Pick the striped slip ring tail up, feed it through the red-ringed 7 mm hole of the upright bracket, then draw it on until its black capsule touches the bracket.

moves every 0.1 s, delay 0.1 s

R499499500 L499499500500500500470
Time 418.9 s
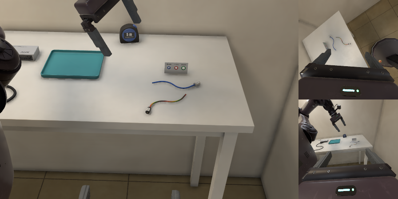C538 R494599323505515599600501495110e442636223 L486599432541591505446529421110e389558450

L502501502499497499500e501497498
L508504504498493498500e500492495
L514506507496489498500e505491497
R499500499 L518507510495486497500
L521509512495484496500
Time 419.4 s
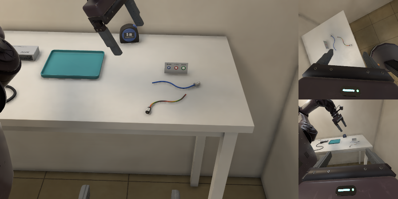C538 R494598323505515599600501495110e442636223 L492601435543590507460526412082e391555449

L522510512495484495500
L522512511495484495500
L521515512495483496500
L522519512494483496500
L522522512494483496500
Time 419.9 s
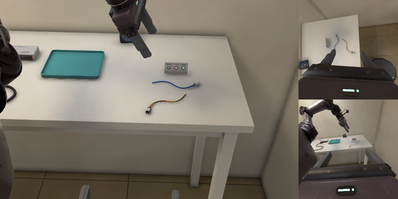C538 R494599323505515599600501495110e442636223 L505610442547588512492518402080e401556454

L521527512495483496500
L521530512495483495500
L521533511495483495500
L521535512495484496500
L520533511495485496500e526521512
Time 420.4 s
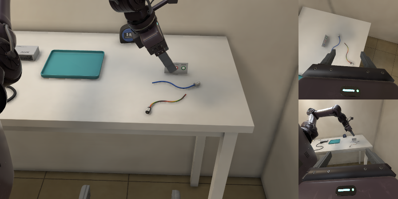C538 R494599323505515599600501495110e442636223 L517627449548586518525507403080e414562460

L517529509496486496500e523523511
L512522507497490497500
L508514504498493498500
L504507502499496499500
hold
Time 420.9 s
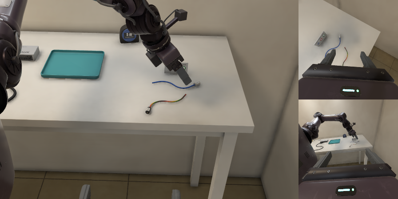C538 R494598323505515599600501495110e442637223 L524639452548585522542500409080e423570463

hold
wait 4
L498499499
L497499499
hold
hold
